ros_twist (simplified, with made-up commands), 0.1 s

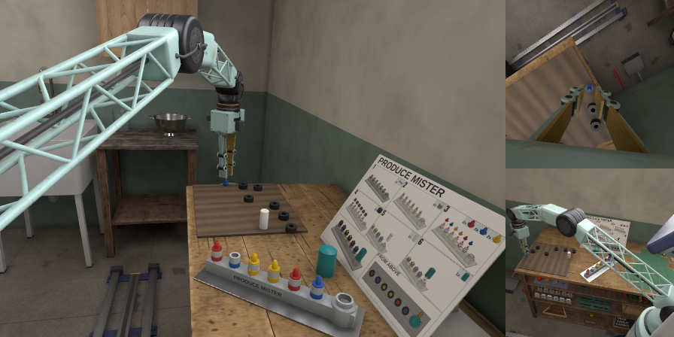R 964 536 934, 0 0 -100, 96 27 0, 28. Base. Camera 114 -346 1374, 71 62 -33, 67 -74 6

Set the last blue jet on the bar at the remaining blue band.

twist: {linear: {x: -0.002, y: -0.005, z: -0.044}, angular: {x: 0.00, y: 0.00, z: 0.00}}
gripper: {position: 0.028}
cmd_vel: {linear: {x: 0.000, y: 0.000}, angular: {z: 0.00}}
